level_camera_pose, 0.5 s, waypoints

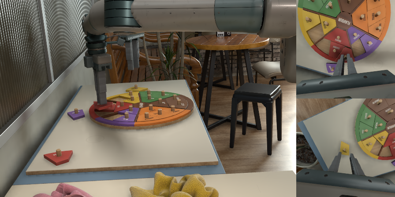R -81 314 1530, 0 100 0, -49 0 -87, 36. L -182 361 1206, -1 100 0, 47 0 -88, 12. Base. Camera 1198, -2 29 96, 100 6 0
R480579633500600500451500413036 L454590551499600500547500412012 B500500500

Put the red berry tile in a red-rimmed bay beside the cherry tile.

L455594552493599487548492412000
